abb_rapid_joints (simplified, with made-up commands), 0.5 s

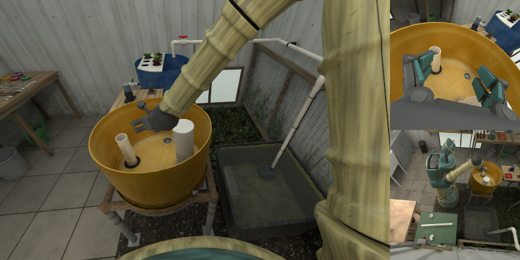R joints 142 6 37 125 22 34 -44, 700 121 1070, 70 43 -57, 54 -84 2, 94. Torso joints 640. Base. Head -9 41. Camera 134 -13 1496, 74 -11 -66, -15 -99 0
MoveAbsJ [141.8,6.0,37.3,125.0,21.9,33.5,-43.5], v10, fine, tool0;
g_MoveTo 93.7;
Set_torso [639.7];
Set_base [0.0,0.0,0.0];
Set_head [-8.6,41.3];

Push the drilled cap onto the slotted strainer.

MoveAbsJ [141.8,6.3,37.1,125.1,21.6,33.4,-43.6], v300, fine, tool0;
Set_base [0.0,0.0,-9.3];
Set_head [-8.5,41.3];
